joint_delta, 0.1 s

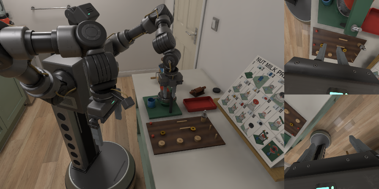R joints -17 142 34 109 -76 48 139, 424 -387 343, 0 0 -100, 0 -100 0, 110. L joints 125 6 -113 96 -67 32 120, 507 59 199, -1 0 -100, 86 51 -1, 33. Torso joints 643. Base. Camera 686 -755 768, -31 76 -56, 93 36 -2

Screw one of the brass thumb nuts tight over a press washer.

R499500500499500500499500 L443451497476523449529504 B500500500
